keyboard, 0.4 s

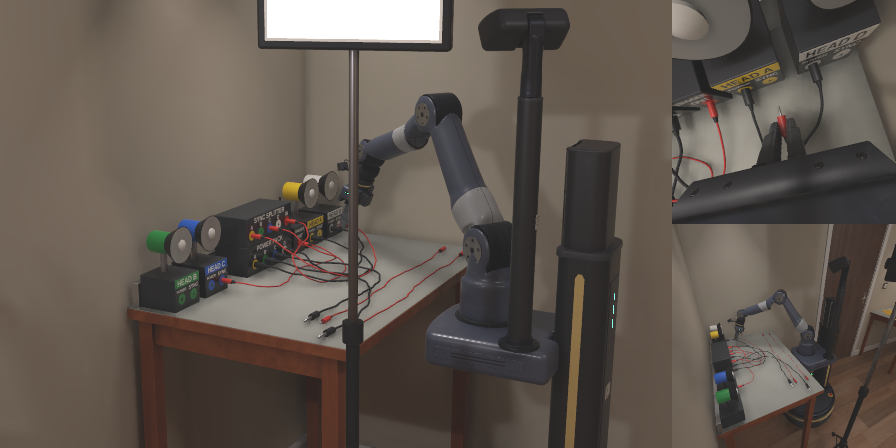R 26 692 2740, -32 93 18, 50 0 87, 11. Base. Camera 1563, 0 25 97, 100 0 0

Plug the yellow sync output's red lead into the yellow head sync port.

> a27 f30 w12 q2 x10
